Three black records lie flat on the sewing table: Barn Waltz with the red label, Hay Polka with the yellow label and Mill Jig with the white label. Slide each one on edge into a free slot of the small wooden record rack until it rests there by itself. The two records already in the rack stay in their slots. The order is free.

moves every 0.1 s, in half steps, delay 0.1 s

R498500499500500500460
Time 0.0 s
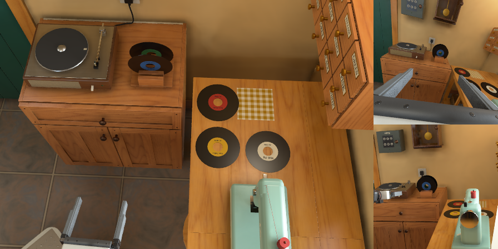C565 R443778319512525596599492489128

R508506506493496496460
R522518518481490487460
R539530532468482478500
R550536541458476473500
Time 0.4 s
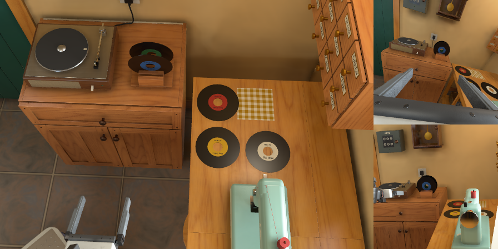C565 R446780322510533594599486495121

R558540545455470468460
R560540545454468466460
R559540543456466465460
R558538541458464467460
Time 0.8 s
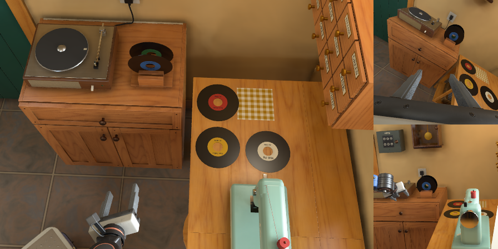C565 R458788331501560580592468522062

R557536541460462466488
R557534541462460466500
R556532539465458467500
R558532539465458469500
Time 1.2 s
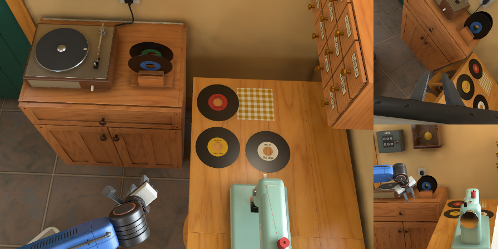C565 R470795340499580560572459556036

R555532537465456469500
R555530537465454469500
R557530537465454469500
R557528537467454468500
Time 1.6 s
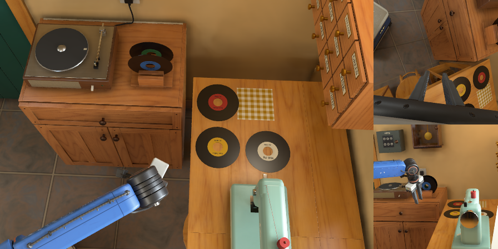C565 R482802347501592538541464584036

R555528537468452470500
R557526537468452472500
R558526539468452472500
R557524537468452472500
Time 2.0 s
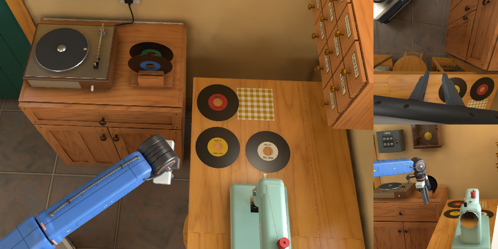C565 R494807355511598518505481598036

R555524537468450472500
R558522539469450474500
R558522539469450474500
R558522539469450474500
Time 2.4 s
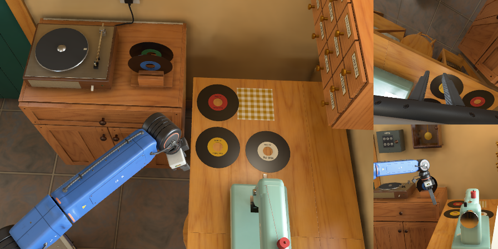C565 R506812363525597503469505595036

R556522539467448474500
R556518539467448474500
R557520541467450474500
R557518541469450474500
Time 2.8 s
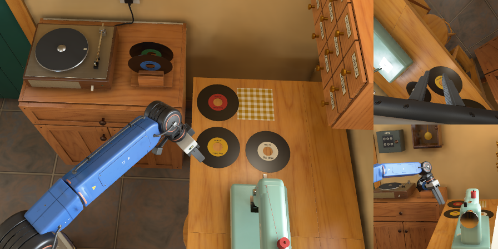C565 R518816371542590493441533574036

R557520541467450474500
R557518541467450474500
R555518544467450474500
R553516544467450474500
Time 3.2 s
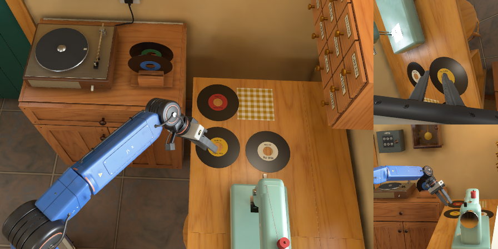C565 R530820379560580491429558540036

R547514538470456476500
R538512530475466480500
R523506520486478488500
R509502510494490494500
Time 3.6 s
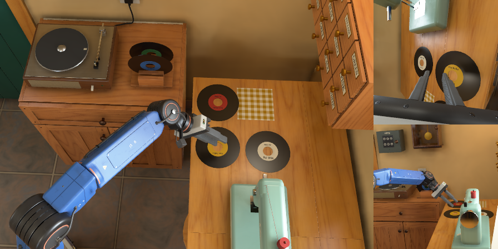C565 R539823386572569495431572506036

hold
hold
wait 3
R497500497
hold
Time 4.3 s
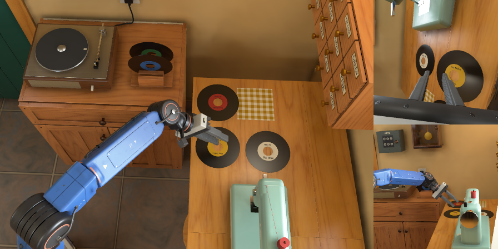C565 R539823387574568496433574504036

hold
hold
R501516502
R501534504
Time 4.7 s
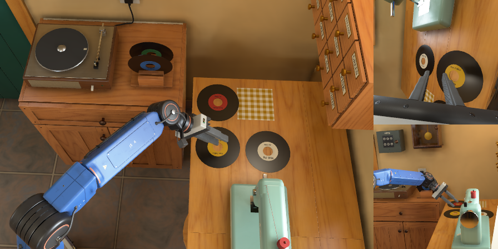C565 R539823387574568496433574504036

R502550508
R500552508
R500548506
R499536504
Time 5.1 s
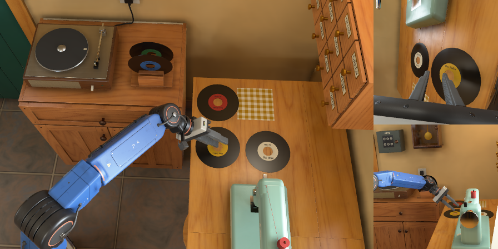C565 R540833388574568495433574504036

R499524502
R496520501
R487512500
R473506502501500502500
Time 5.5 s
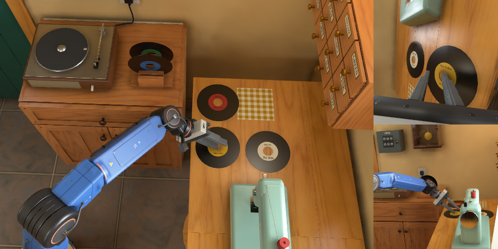C565 R540838389574567496433574504035

R453506504499500504500
R437506507500500506500
R431506506500500506500
R435506505500500506500
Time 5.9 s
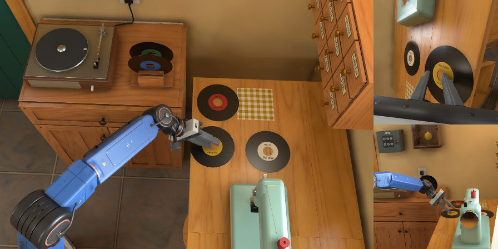C565 R531838390573569496432573505034

R447506506
R461502503499500504500
R471488502499500502500
R473472502499500496500
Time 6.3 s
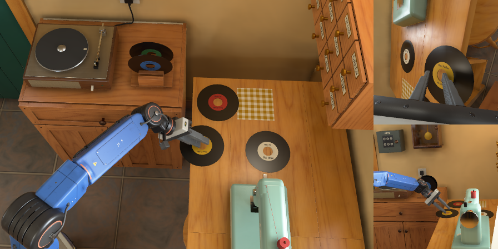C565 R522838391571570495430571504036

R446472502499500484500
R411484504498500473500
R387494507498500467500
R391502506498500465500
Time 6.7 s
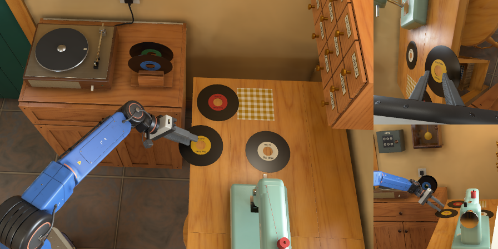C565 R509834392579561495439580504036

R424524504498500465500
R467546502498500465500
R510548499499500477500
R537534497501500489500
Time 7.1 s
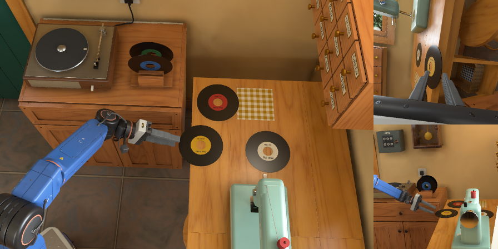C565 R497839392592540494460592502036

R550518493
R547518496
R529508498
hold
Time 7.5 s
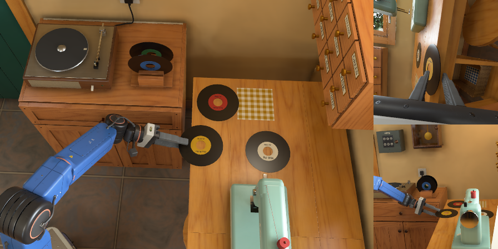C565 R506844392592538494462593503036

hold
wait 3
R499500498500500500464
hold
hold
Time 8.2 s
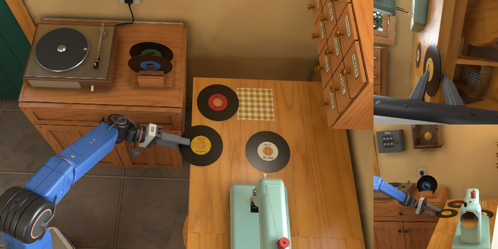C565 R507844392592538494462593503036

hold
hold
hold
R498492501
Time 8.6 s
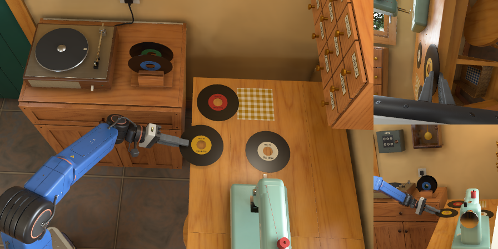C565 R507843392593537494463593503012

R498468501
R498444501499498502500
R497430505
R494424521493496504500
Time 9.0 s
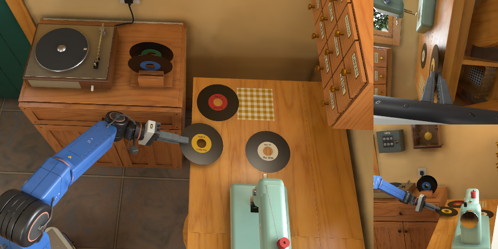C565 R507835392593535494465594502005

R489420545484494503500
R484416565477492501500
R482416579474490497500
R483418587472488496500
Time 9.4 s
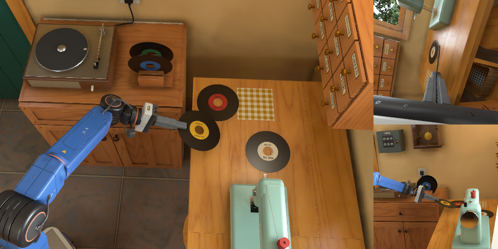C565 R505819402593536494464593489001

R481418589472488496500
R481418589472488496500
R481418589471488494500
R483418589470488492500
